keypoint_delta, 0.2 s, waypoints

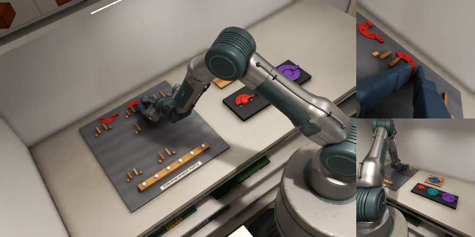R -256 1046 914, -62 49 62, 59 -22 77, 10. Base. Camera 1074, -9 78 61, 99 11 0

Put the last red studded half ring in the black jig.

R499489500504501503499503496 B500500500
